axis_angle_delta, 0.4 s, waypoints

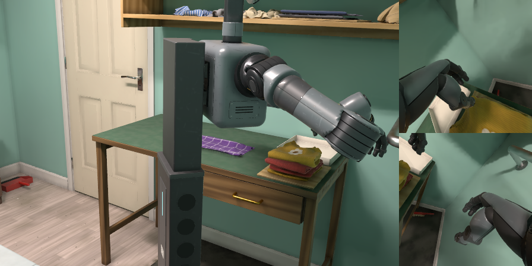R 495 -154 197, 9 3 -100, 94 33 10, 59, tips 17 9 124, 27 84 125, 6 85 125, -16 84 121. L 507 129 195, 14 2 -99, -99 -8 -14, 44, tips 17 -17 123, 26 -77 125, 6 -77 125, -15 -78 121. Base. Camera -409 -1203 637, 28 92 -29, 96 -28 3

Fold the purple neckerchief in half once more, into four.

right position: 0.0 0.0 0.0; gripper: 5.9; thumb: 0.0 0.0 0.0; index: 0.0 0.0 0.0; middle: 0.0 0.0 0.0; ring: 0.0 0.0 0.0
left position: 0.0 0.0 0.0; gripper: 4.4; thumb: 0.0 0.0 0.0; index: 0.0 0.0 0.0; middle: 0.0 0.0 0.0; ring: 0.0 0.0 0.0
base: 0.0 0.0 1.6
